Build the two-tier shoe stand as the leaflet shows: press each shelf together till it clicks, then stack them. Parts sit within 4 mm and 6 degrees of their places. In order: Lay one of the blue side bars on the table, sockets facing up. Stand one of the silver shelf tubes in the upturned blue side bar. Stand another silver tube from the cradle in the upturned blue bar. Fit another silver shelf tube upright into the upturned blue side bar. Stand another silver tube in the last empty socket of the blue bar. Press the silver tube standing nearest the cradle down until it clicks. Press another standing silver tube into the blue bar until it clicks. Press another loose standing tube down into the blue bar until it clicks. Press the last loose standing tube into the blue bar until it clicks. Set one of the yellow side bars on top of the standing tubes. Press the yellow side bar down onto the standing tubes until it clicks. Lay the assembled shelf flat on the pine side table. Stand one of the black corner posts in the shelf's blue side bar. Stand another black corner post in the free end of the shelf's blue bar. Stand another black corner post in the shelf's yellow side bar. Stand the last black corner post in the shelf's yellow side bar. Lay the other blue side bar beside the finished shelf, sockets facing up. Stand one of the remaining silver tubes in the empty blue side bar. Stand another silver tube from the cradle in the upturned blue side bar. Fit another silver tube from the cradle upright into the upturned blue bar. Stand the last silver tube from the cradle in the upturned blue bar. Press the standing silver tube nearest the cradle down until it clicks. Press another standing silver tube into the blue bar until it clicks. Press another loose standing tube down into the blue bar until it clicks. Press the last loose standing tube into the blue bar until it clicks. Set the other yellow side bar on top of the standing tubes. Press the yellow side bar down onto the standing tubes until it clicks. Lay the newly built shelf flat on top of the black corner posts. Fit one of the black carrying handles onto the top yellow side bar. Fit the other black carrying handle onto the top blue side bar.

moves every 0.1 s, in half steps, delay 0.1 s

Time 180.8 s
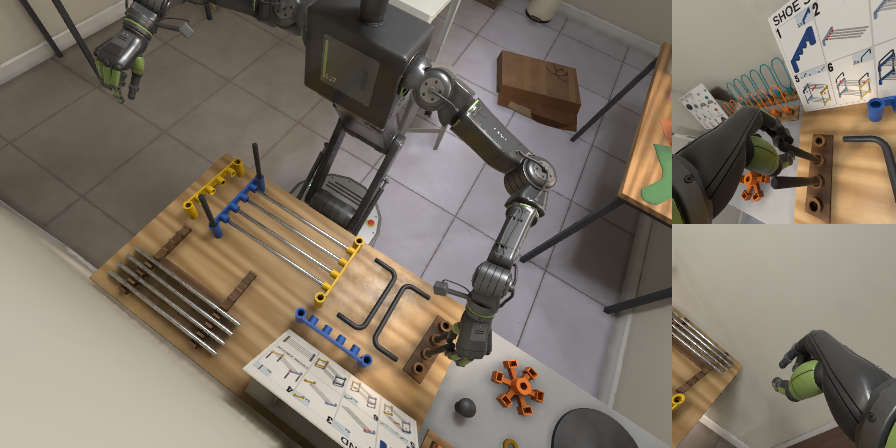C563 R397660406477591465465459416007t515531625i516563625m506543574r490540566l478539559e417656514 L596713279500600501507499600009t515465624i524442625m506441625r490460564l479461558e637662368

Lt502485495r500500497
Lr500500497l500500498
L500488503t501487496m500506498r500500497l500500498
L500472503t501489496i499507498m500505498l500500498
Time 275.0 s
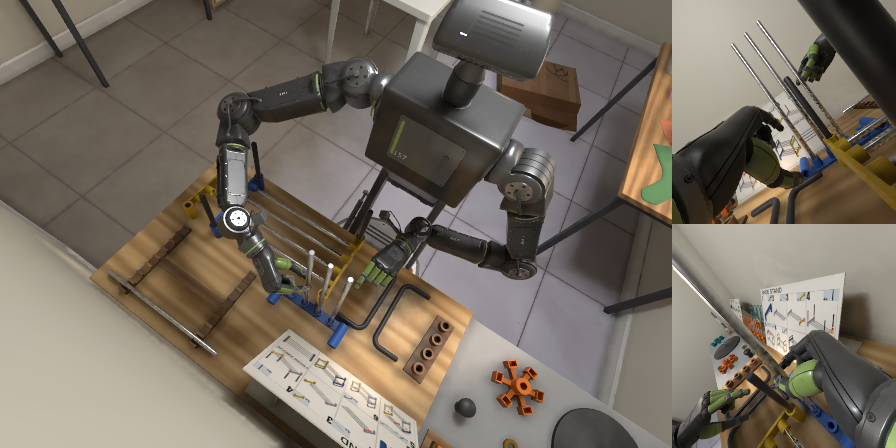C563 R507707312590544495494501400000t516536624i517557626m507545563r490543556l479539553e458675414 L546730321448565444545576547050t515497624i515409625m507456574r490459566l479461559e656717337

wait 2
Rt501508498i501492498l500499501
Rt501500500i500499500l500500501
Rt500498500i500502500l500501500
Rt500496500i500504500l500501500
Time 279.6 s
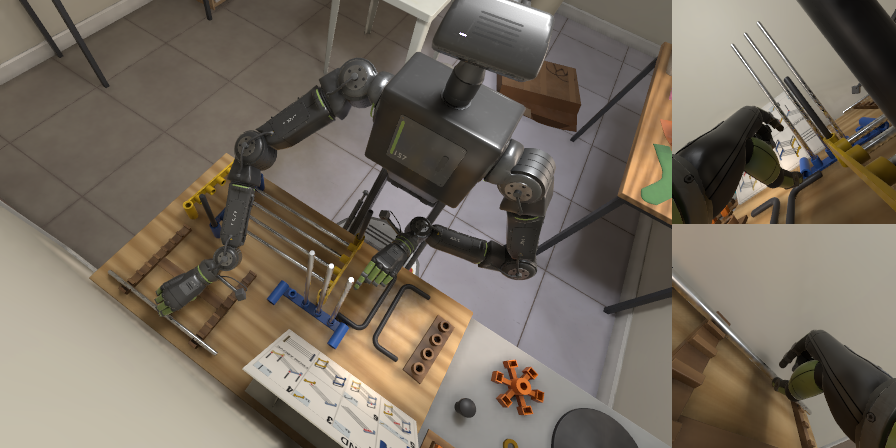C563 R414750305438577484453447429008t515531625i516563625m507543574r490540566l478539559e469690397 L546730322448565444545576547050t515497624i515409625m507456574r490459566l479461559e656717337

R489514497
R483520497
R483520497
R487514498
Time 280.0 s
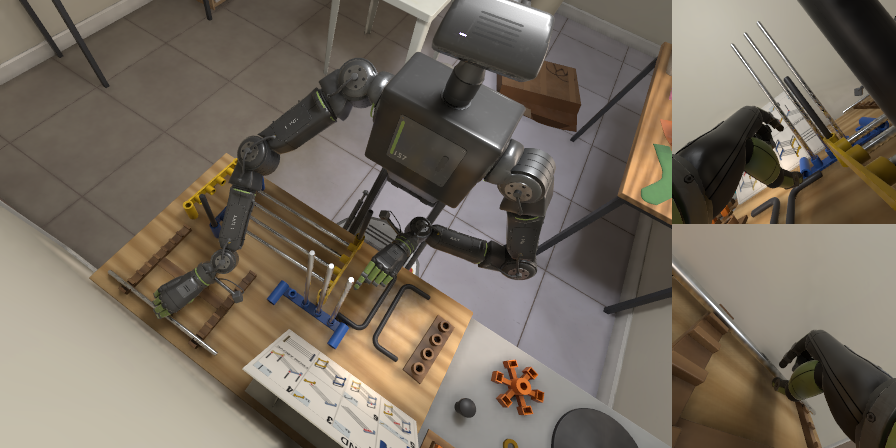C563 R412754304438577484453447429008t515531625i516563625m507543574r490540566l478539559e471691394 L546730321448565444545576547050t515497624i515409625m507456574r490459566l479461559e656717337

hold
R501498501500500500500
hold
R501498501
hold
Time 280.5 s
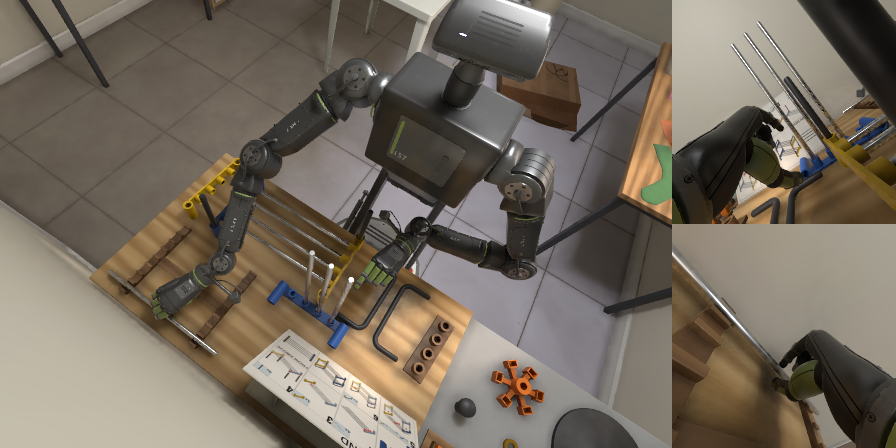C563 R410755304438577484453447429008t515531625i516563625m507543574r490540566l478539559e473692392 L546730322448565444545576547050t515497624i515409625m507456574r490459566l479461559e656717337

hold
Rt500506500i500496500
hold
Rt500506500i500495500
Ri501495500
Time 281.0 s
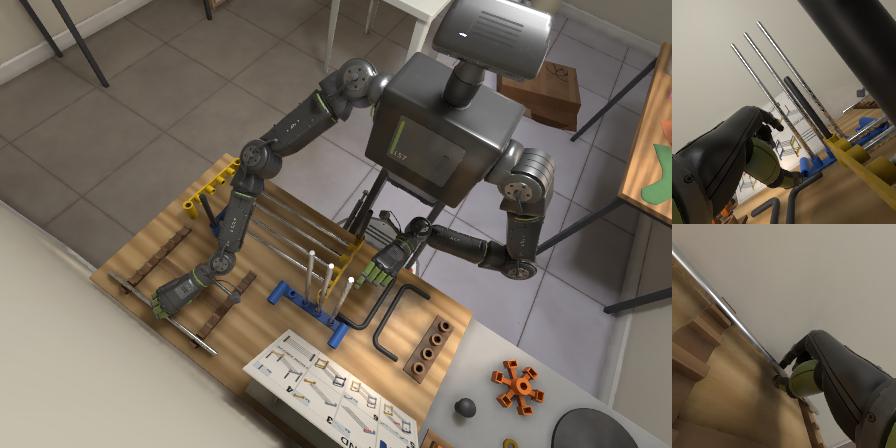C563 R410755303438577484453447429002t515535625i516560626m507543574r490540566l478539559e473692391 L546730321448565444545576547050t515497624i515409625m507456574r490459566l479461559e656717337

Rt500505498i501495498
Rt501510496i502490496m500500497r500500498l501500498
Rt501515494i502486494r500500497
Ri502487496m500500497r500500497l501500497
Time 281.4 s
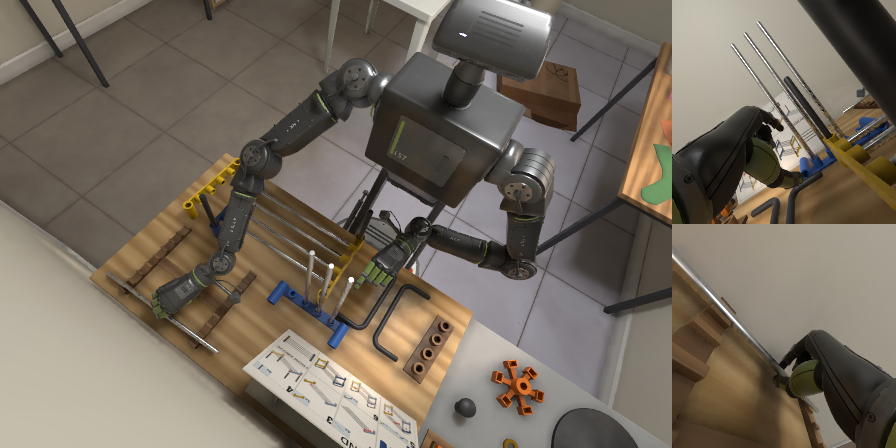C563 R410755303438577484453447429000t515536624i516559625m507544572r490540564l479539558e473692391 L546730321448565444545576547050t515497624i515409625m507456574r490459566l479461559e656717337

Rm500500497r500500497
Ri502487495m500500497r500500497l501500498
Rt502513496m500500497r500500497l500500498
hold
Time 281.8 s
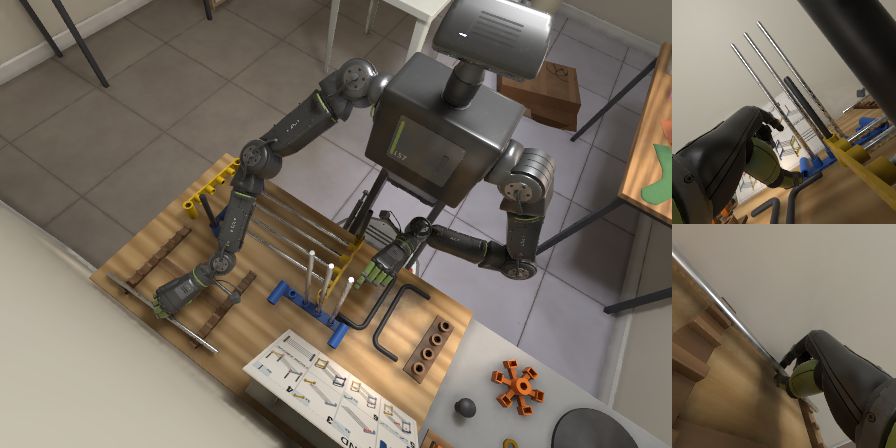C563 R410755303438577484453447429000t515537624i516559625m507544568r490540561l479539555e473692391 L546730321448565444545576547050t515497624i515409625m507456574r490459566l479461559e656717337

Rm500500497r500501497l500500498
R501492501
R501484501t502514495i502488496m500500497l500501498
R503470500m500501498r499501498
